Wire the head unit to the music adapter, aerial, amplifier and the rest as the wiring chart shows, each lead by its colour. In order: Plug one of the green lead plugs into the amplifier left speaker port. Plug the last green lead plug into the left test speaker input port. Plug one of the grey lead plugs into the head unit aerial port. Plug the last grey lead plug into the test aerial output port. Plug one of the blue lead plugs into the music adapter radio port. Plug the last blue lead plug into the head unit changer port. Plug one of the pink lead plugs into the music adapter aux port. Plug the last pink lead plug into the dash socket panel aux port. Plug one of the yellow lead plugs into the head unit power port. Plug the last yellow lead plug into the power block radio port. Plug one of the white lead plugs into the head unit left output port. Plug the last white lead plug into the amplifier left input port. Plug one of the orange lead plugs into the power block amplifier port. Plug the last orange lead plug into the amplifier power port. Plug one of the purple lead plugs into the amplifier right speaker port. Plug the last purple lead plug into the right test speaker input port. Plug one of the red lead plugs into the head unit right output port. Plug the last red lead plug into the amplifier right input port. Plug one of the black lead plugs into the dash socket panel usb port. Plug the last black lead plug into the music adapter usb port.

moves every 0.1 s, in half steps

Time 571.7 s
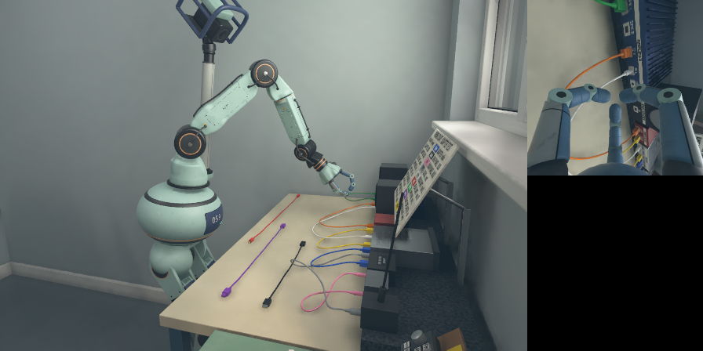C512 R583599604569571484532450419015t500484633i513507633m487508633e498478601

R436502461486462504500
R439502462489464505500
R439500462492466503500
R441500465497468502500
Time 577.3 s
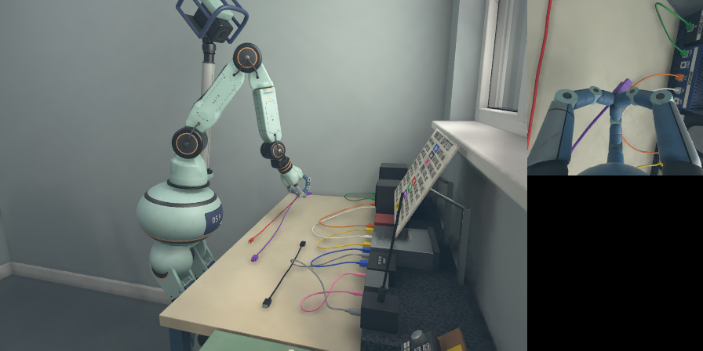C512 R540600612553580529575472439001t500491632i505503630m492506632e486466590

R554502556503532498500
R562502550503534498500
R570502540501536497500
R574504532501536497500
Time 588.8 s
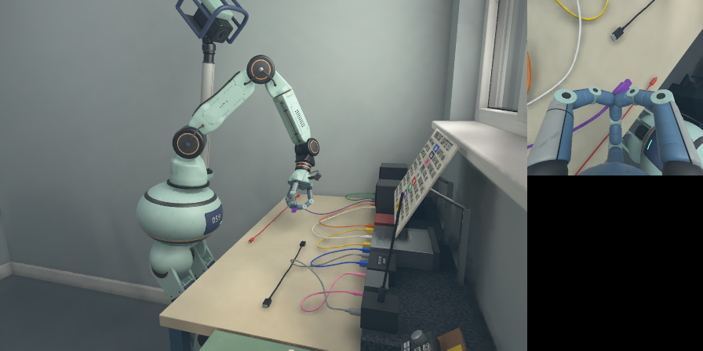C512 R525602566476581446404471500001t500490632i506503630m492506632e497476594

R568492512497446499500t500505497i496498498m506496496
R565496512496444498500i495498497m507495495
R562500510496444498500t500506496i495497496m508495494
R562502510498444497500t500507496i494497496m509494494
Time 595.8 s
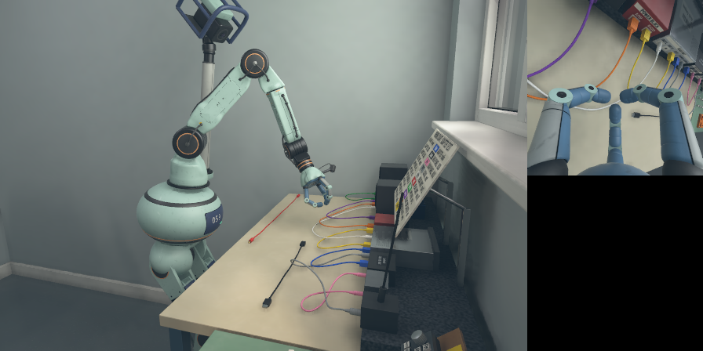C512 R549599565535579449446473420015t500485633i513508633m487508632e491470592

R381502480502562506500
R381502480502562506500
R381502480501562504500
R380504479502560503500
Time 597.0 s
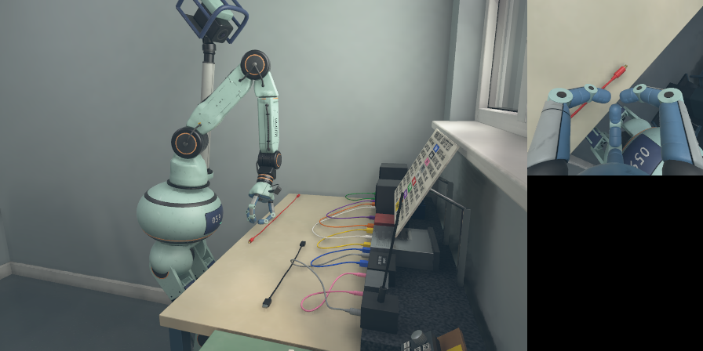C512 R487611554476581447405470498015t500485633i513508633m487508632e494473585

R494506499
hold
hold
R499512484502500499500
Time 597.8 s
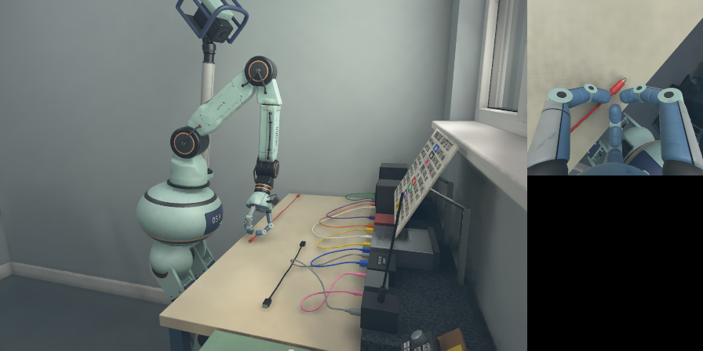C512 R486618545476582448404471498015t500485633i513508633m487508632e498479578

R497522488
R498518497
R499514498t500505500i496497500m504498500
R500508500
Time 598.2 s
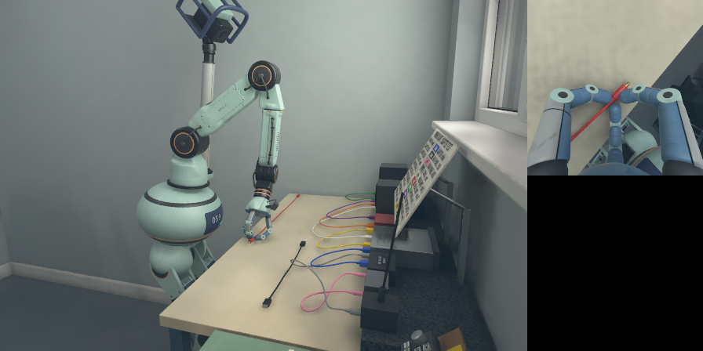C512 R485621544477582448404471498010t500487632i512507633m489507632e501483576

R500504500t500505500i496497500m504497500
R500506500t500502500i500500499m504497500
Rt500499500m504497500
Rt500501499i497498499m501499499
Rt500504498i494496497m504497497
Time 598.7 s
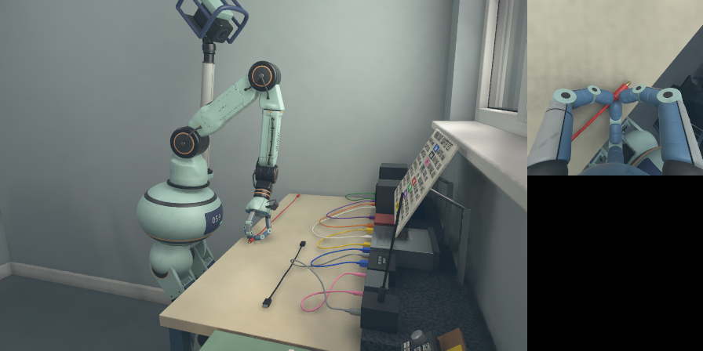C512 R485621544477582448404472498007t500489632i513507632m492505633e501483576

Rt500504498
hold
R501502497
R502490499501500497500
R506472498498500494500
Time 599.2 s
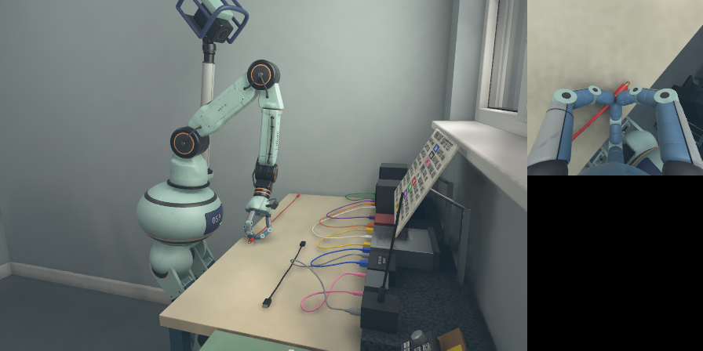C512 R486621544478582448404472498004t500490632i509505631m492506633e500482576

R518454495499498491500t500504498i496498499m505496496
R532444493501494490500t500505497i496498498m506496495
R544436487500482486500i496498498
R556430480501468483500t500505497i496498498m506495495
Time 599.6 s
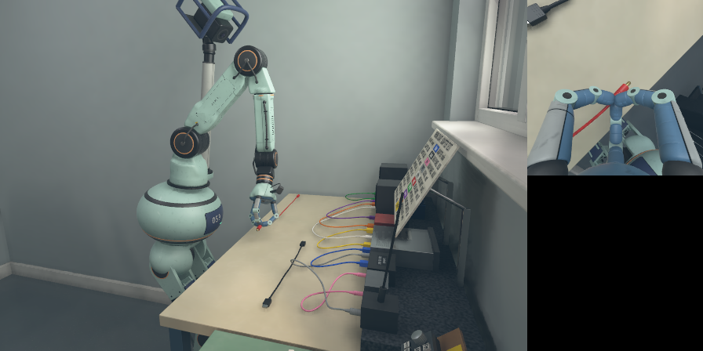C512 R495607542492584447402482488002t500490632i506503630m492506633e489470577

R572444471501454483500t500504498i499499500m505495496
R585468465500446486500t500505497i498499499m506495495
R588486466499444491500i497498498m507494494
R583496469498442494500t500506496i496498498m508494494
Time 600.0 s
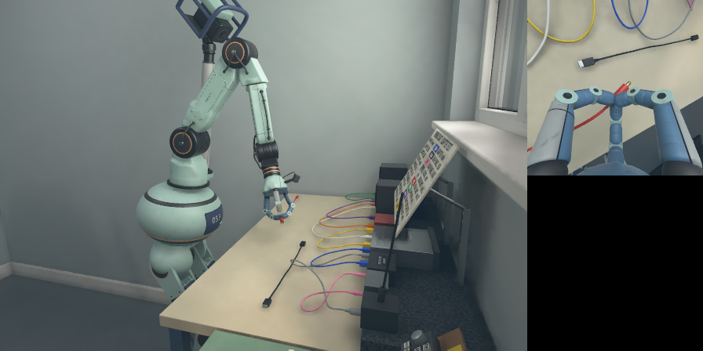C512 R513601535520584450414490450001t500491633i506503630m492506633e480464575

R583500469495440496500t500507496i495497497m509493493
R584500468493440497500t500507495m509493492
R590500466490442499500i495497496m510493492
R593502467488442501500t500508495
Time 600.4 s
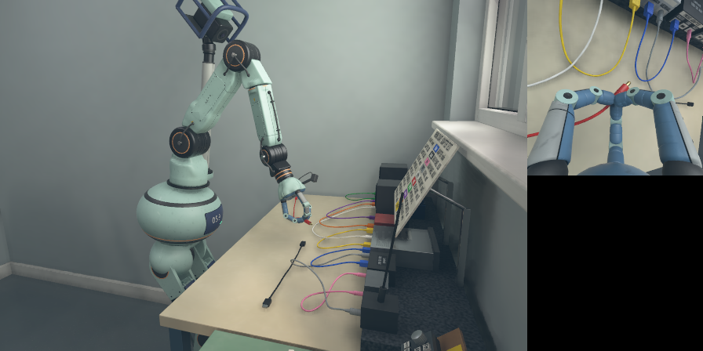C512 R530600529539582457439488422001t500491633i506503630m492506633e482467569

R598506466487442502500
R597510465484444501500
R592518465483448504500
R583526469483452504500
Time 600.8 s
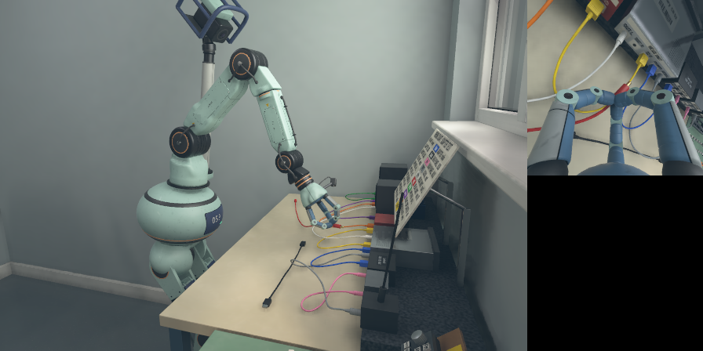C512 R554603521553578468481475405001t500491633i506503630m492507633e488474562

R572532474485460503500
R561532479489472502500
R547530483493484500500
R536524488
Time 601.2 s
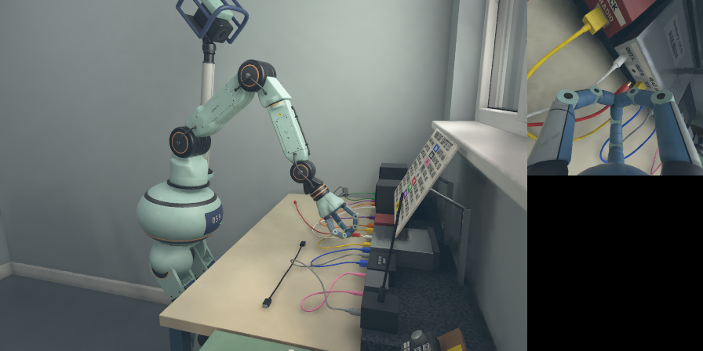C512 R565609517557577473498468405001t500491633i506503630m492507633e495484557

R520512494499498498500t500506496i496497497m509493493
R506504498t500505496i497498498m507494494
hold
hold
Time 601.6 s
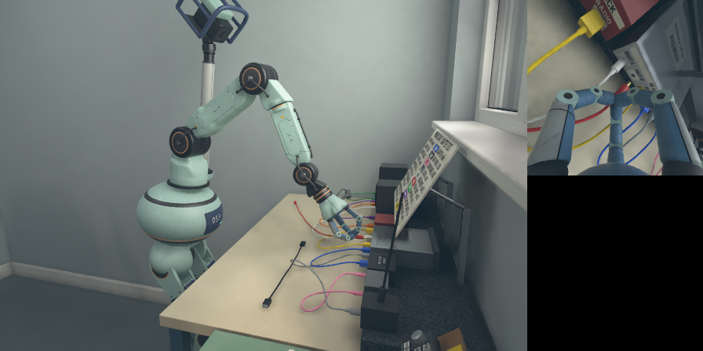C512 R568610517558577473499468405001t500491633i506503630m492506633e496486556

hold
R503502498499498498500
R508502497499496498500
R509502496502496499500
R511502495502496499500
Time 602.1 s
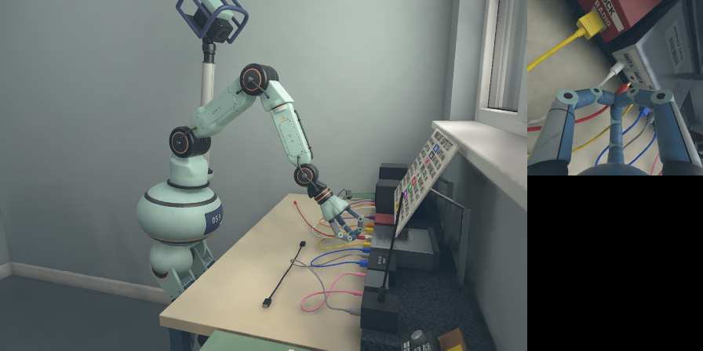C512 R570611516559576474500468405001t500491633i506503630m492506633e496487555

R509504496500494500500
R508504497
R507504496
R504504495
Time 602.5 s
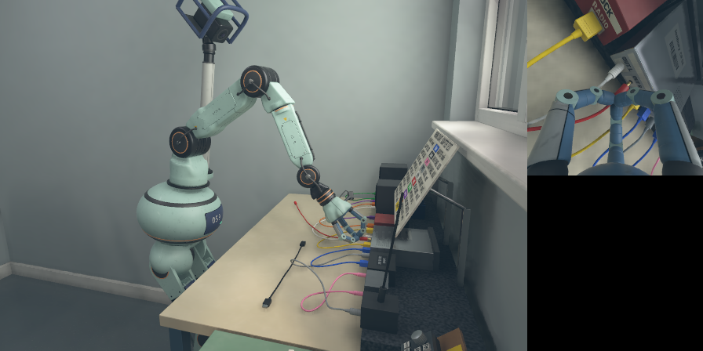C512 R571611516560576476503468405001t500491633i506503630m492506633e497489554

R503504493
R504504495
R502504496
R502502496
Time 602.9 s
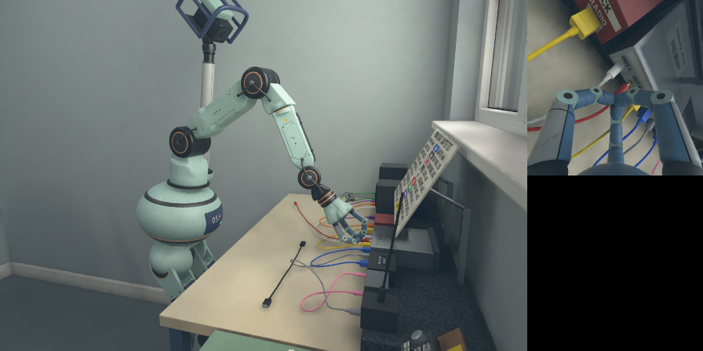C512 R572612515560576476503468405001t500491633i506503630m492506633e497490554

R502502496499500498500
R507502496
R509500496t500506496i496498498m508493494
R512498497t500507496i495497497m509493493
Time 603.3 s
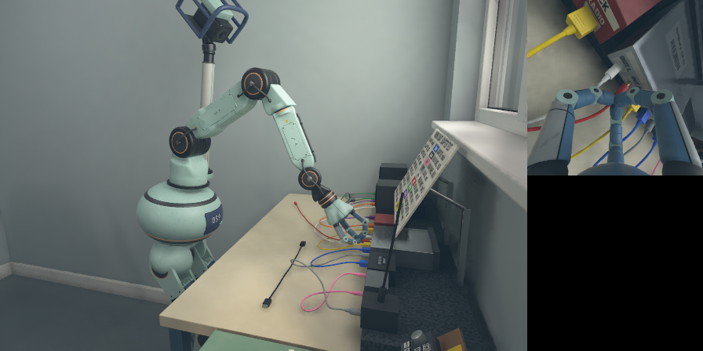C512 R572613514560576476503468405001t500491633i506503630m492506633e498490553

R514498496t500508495i494497496m510493492
R517500496
R520500494
R522500493m510493492
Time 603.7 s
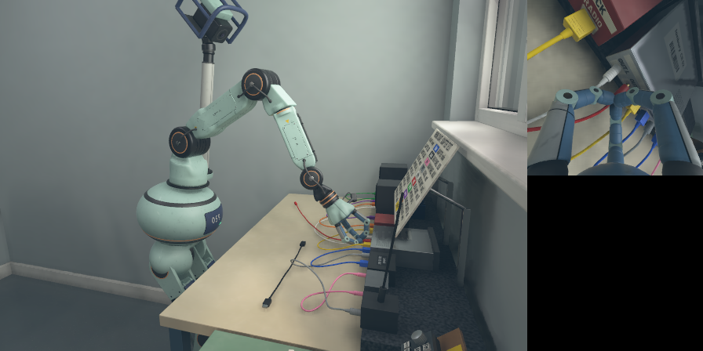C512 R574613514560576476503468405001t500491633i505503630m492506634e498491553

R523500492
R527500490
R502502499500500500500
hold
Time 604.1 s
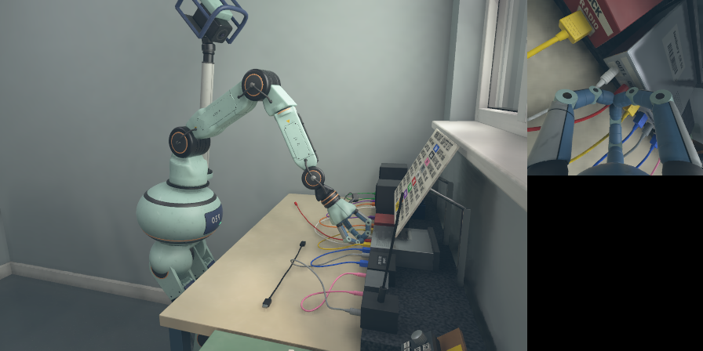C512 R574612513560576476503467405000t500491633i505503630m492506633e498491553

hold
hold
hold
hold
R509498496
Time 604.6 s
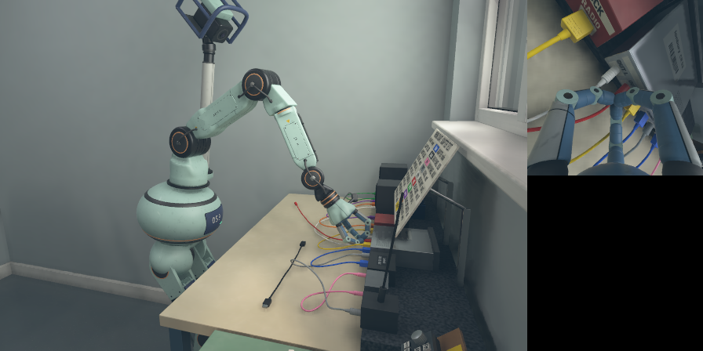C512 R574613514560576476503468405000t500491633i505503630m493506634e498491553

R517498493
R517498493
hold
R506500498t500505496i498499498m507495494
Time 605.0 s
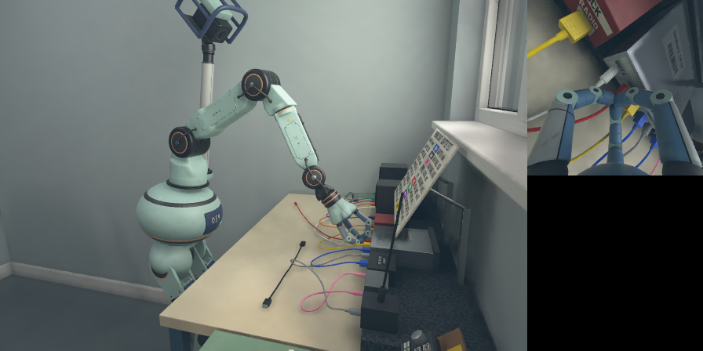C512 R574612513560577476503468405001t500491633i505503630m492505633e498491553

R498500501t500499498i504502501m500499497
R497502502t500494500i508505503m495502499
Rt500494500m494502499
R497500502t500494501m494502500
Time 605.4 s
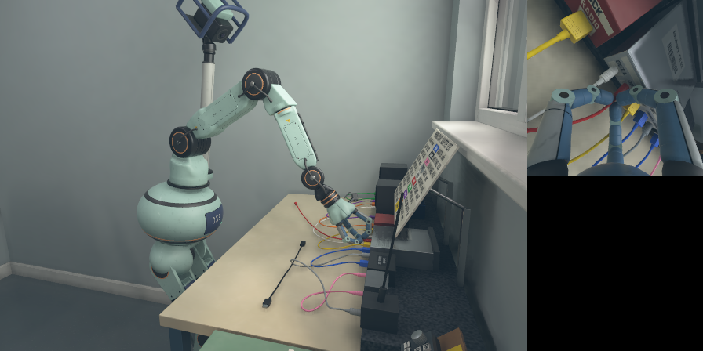C512 R574612513560576476503468405009t500487632i511506632m490506632e498491553

R492496503t500495501i503502501m495502501
R487486506m495502501
R481474508t500497501m496502502
R467462512500496500500t500501500m498501501
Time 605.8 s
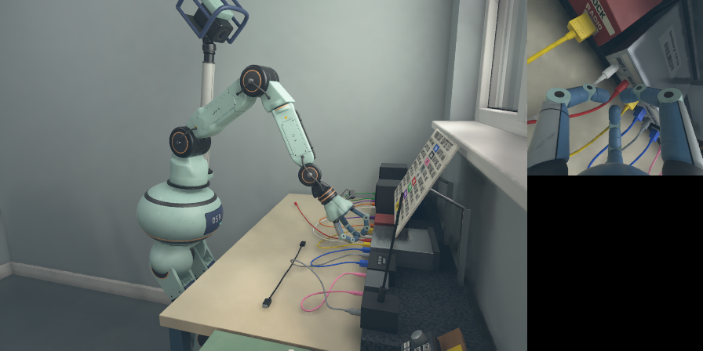C512 R571609515560576476503468405018t500482633i514508633m484508632e496487554

R457452519500490500500m501500500
R454454543500478500500t500502500m502499500
R458466571501464502500m502499500
R465480595502454503500
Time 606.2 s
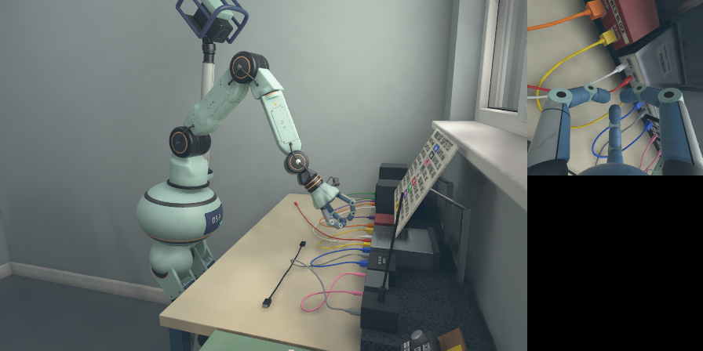C512 R563601522563576483515467407016t500484633i514508633m485508633e488476558

R470492611502448503500m501500500
R473500619501444504500
R476502619499442503500
R478502615501440502500
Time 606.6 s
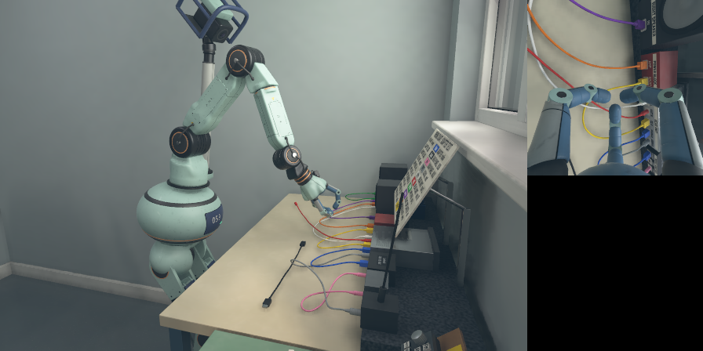C512 R556599546563578508550468420015t500484633i514508633m486508633e485471563

R477502614502440503500
R477502614501440504500
R478502615499438503500
R480500614499440503500
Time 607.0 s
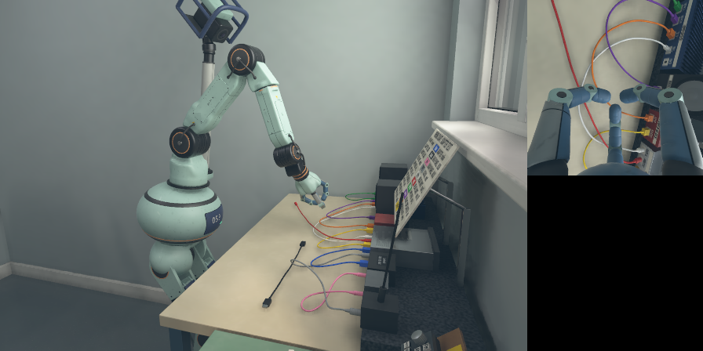C512 R550599572552579533580469449015t500484633i514508633m486508633e486470568

R480500614499440503500
R480500614499440503500
R479502617499440503500
R479504620499442503500
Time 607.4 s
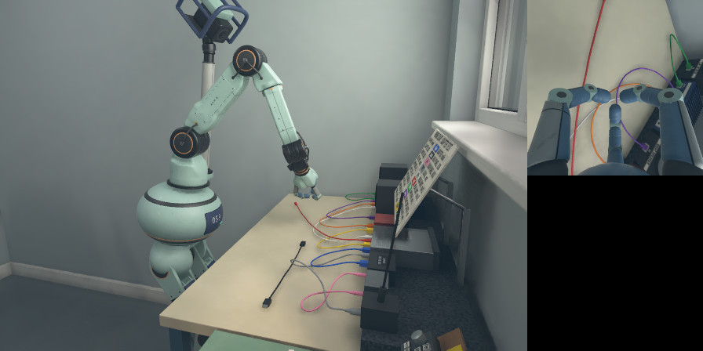C512 R544599601528580552595470495015t500484633i514508633m486508633e489470577

R479508620498444501500
R482516610498450501500
R484526595498458501500
R486534577500466500500
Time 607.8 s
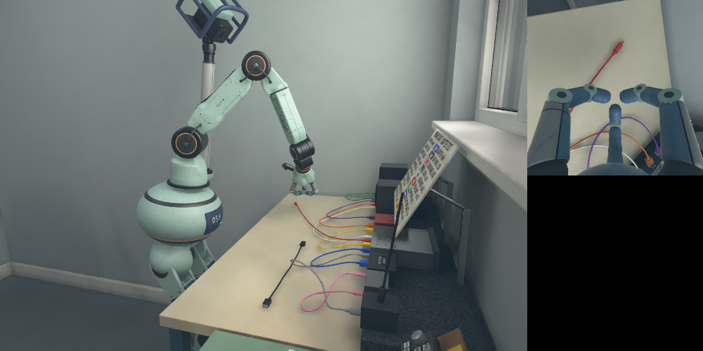C512 R539601622509582557592471527015t500484633i514508633m486508633e495474588

R489540563500472500500
R491540544500484500500
R494536530
R497522517
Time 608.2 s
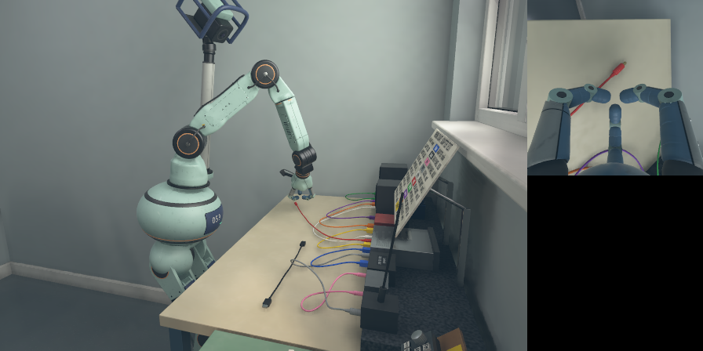C512 R536610635499582558586471543015t500484633i514508633m486508633e501481594

hold
hold
hold
R496512515500498500500
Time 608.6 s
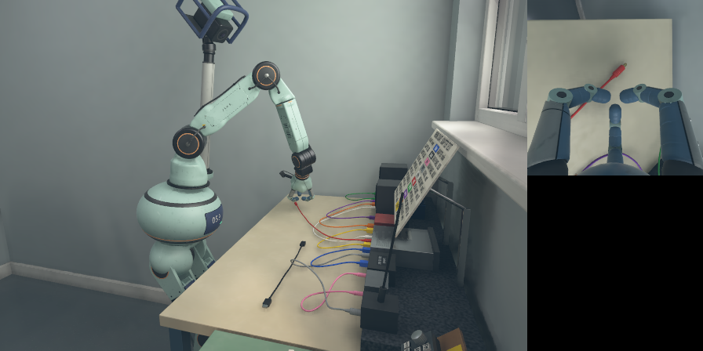C512 R536612636499582558586471543015t500484633i514508633m486508633e502481594

R489522531
R488526537500498500500
R488526532500496500500
R491524523
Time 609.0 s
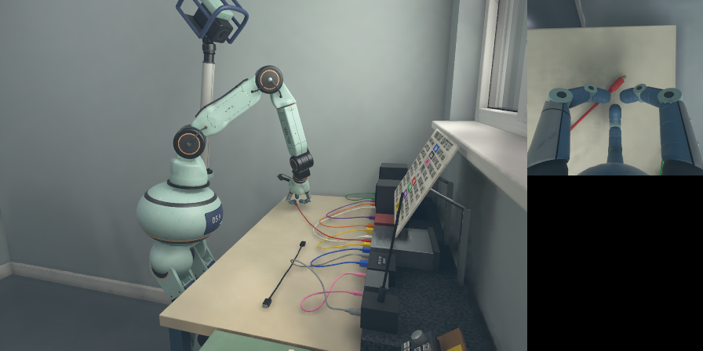C512 R533617643497582557585471545015t500484633i514508633m486508633e504485599

R497522514
R499518506
R498512501t500505500i496497500m504497500
R500508500
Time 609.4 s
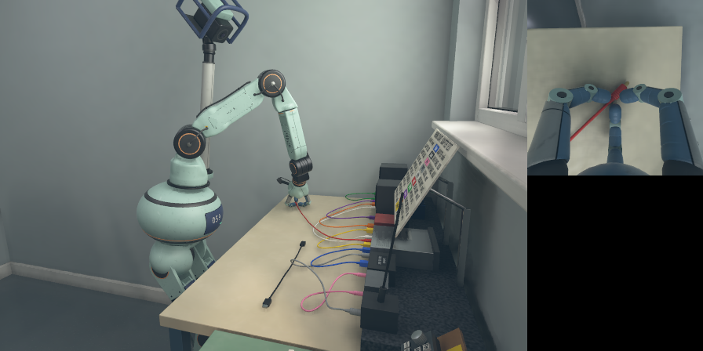C512 R533621644497582558585471545013t500486633i513507633m487507633e506488600

R500506500t500505500i496497500m505497500
R500504500t500505500i499500500m505497500
R500506500t500499500m505497500
Rt500502498i496498498m503498498
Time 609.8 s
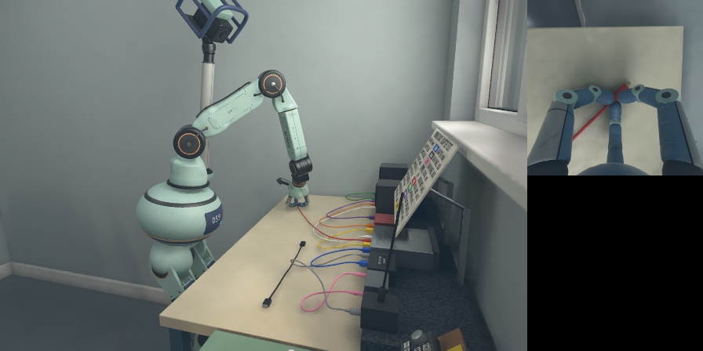C512 R533621644497582558585471545007t500489633i512507633m492505634e507489600

Rt500504497i493496496m505497495
hold
hold
R500488500501500497500
R502468499
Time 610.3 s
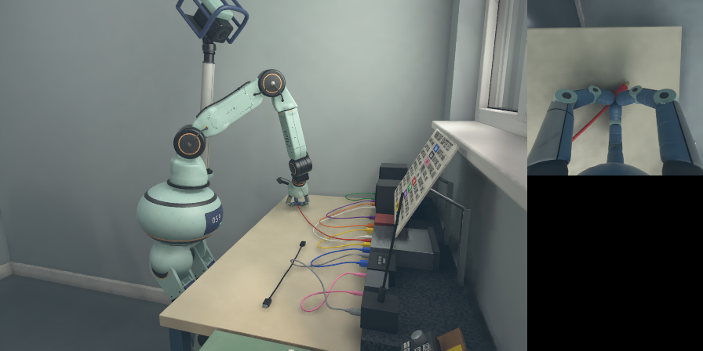C512 R533620644498582558584470545004t500490633i508505631m492505633e506488600

R502448496503506493500t500505497i496498498
R504436492504514492500i496498498m506496495
R513434484506532491500t500505497m507495495
R524438472509548492500
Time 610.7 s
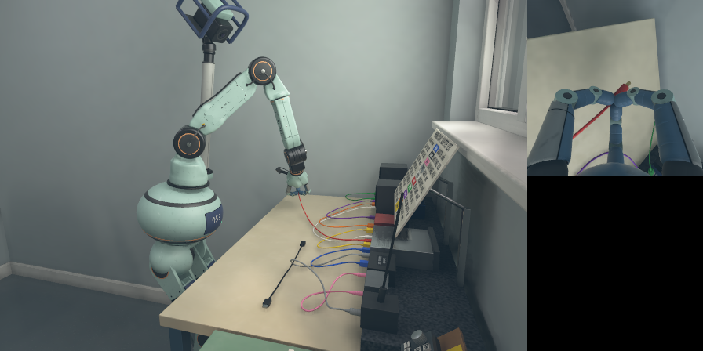C512 R536606642514579560589464528001t500491633i506504630m492506633e498477597

R537456458507556493500
R546476453506558494500
R549490451503556493500t500506496i496498498m508494494
R549496451501556494500i495497497m509493493
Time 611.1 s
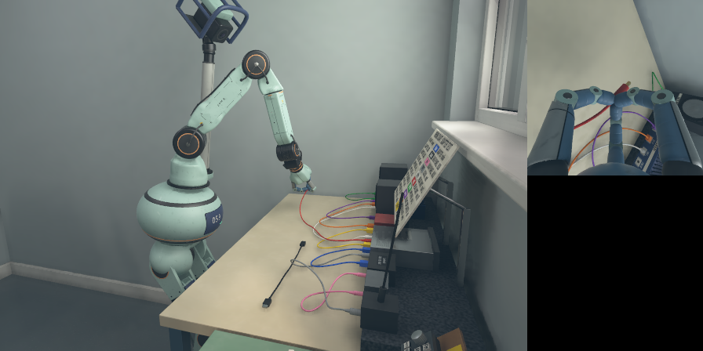C512 R547601631541576550590459487001t500491633i506503630m492506633e493472594

R550496452499554496500t500507495i494497496m510493492
R550498452497554495500
R548500454497552495500
R548500456495552496500
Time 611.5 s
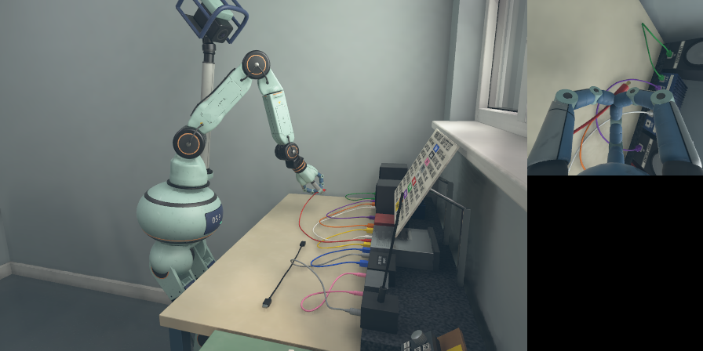C512 R558601620560575529577456454001t500491633i506503630m492506633e493472595

R549500455496552498500
R549500455498550497500
R551502454499550498500
R553504453502552499500
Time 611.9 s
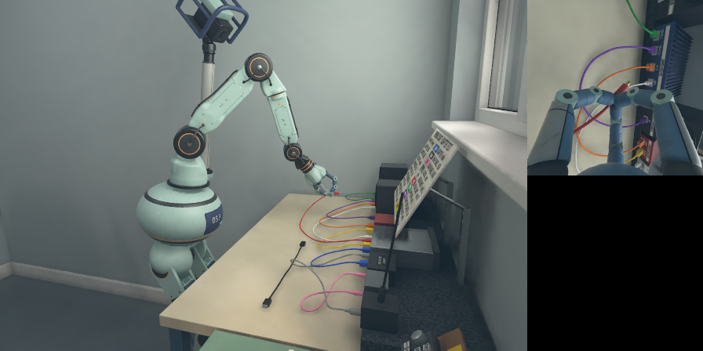C512 R569601609566575504554455429001t500491633i506503630m492506633e495474598

R554504452504552499500
R556508454507554500500
R560514453510554501500
R562522456512552499500
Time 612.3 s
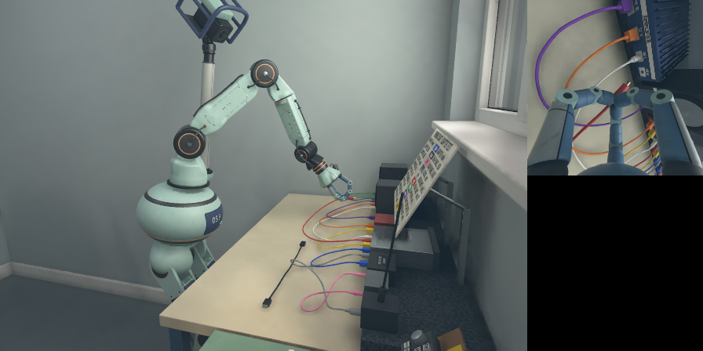C512 R582603597563576482522461410001t500491633i506503630m492506633e500479599

R561528465513546498500
R556530472513536498500
R547526481508520497500
R534520487502508496500
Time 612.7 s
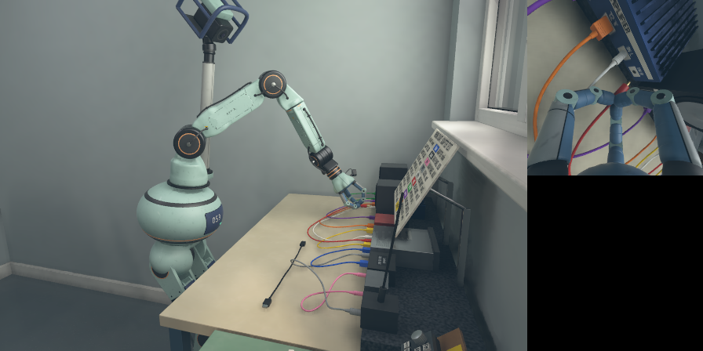C512 R593610592559577475501468405001t500491633i506503630m492506633e507489599

R519512492t500506496i496498497m508493493
R506504498499500498500i497498498m508494494
Rm507494494
hold
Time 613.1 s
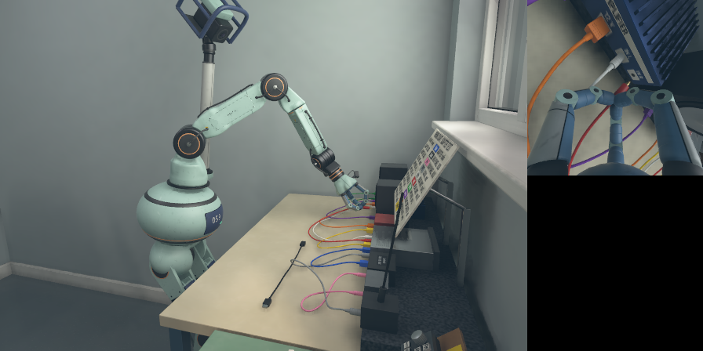C512 R594610591559576474500468405001t500491633i506503630m492506633e508491599

hold
R504500499499500498500
R509502499498498497500
R511504498498498497500
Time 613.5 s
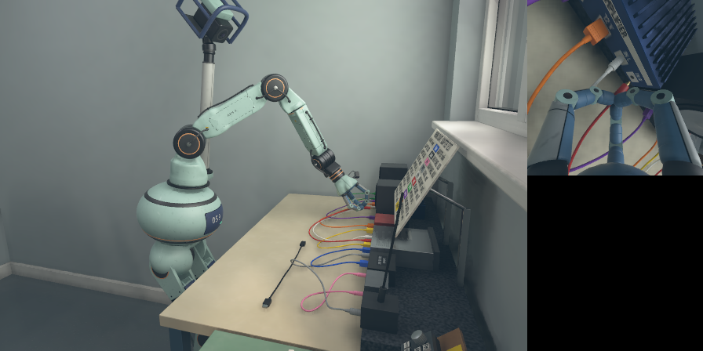C512 R595611591560575474500467406001t500491633i506503630m492506633e509492599

R509504496498498497500
R509504496498496497500
R509504496
R507504496
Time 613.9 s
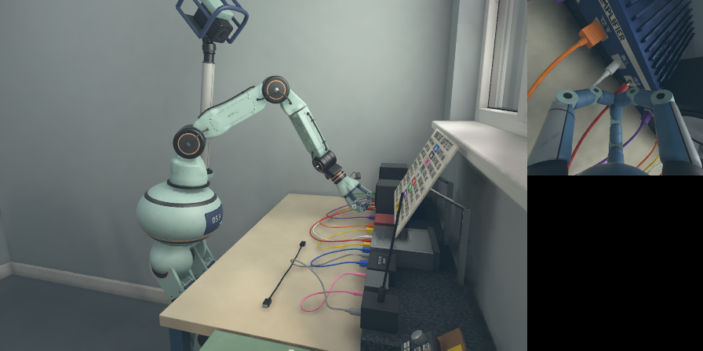C512 R598612590562574474501466406001t500491633i506503630m492506633e510494598

R504504495
R502504496
R502502496
R505502497
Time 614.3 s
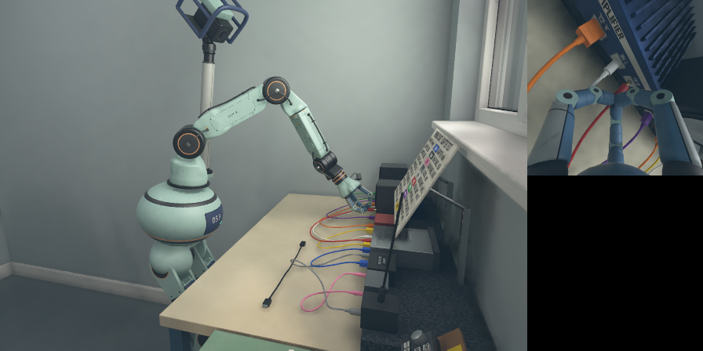C512 R598612589562574474501466406001t500491633i506503630m492506633e510495598

R503504498
R502504496
R502502496
R507500496
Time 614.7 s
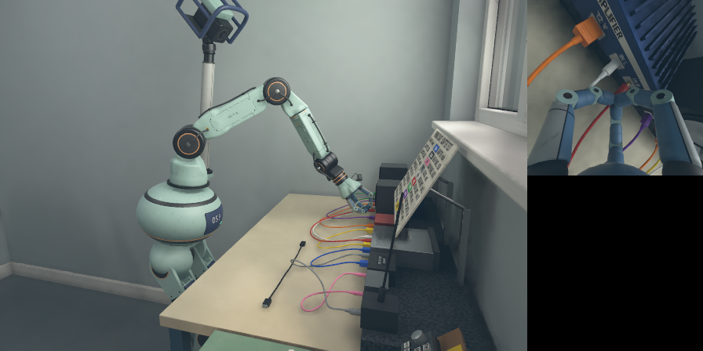C512 R599613589562574474501466406001t500491633i506503630m492506633e511495598

R509500496
R512498497
R517498496t500507496i495497497m509493493
R518500495t500507495i494497496m510493492
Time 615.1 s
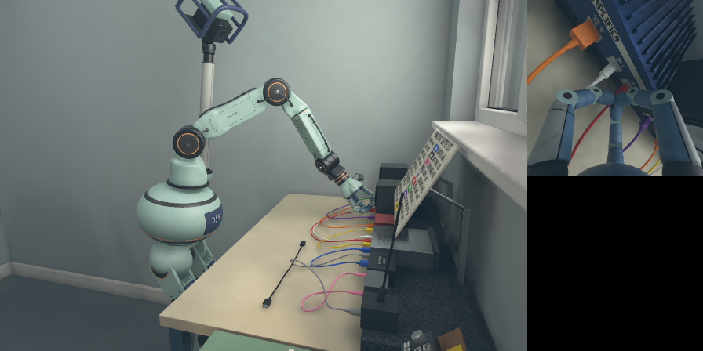C512 R600613589562574474501466406001t500491633i505503630m492506633e511496597

R517500493
R521502491t500508495
R523502492
R522502493
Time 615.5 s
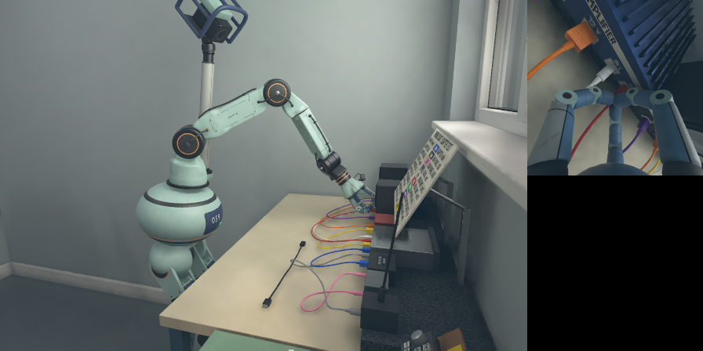C512 R601613588562574474502466406001t500490633i505503629m491505633e511497597

R503502501
R502502499
hold
hold
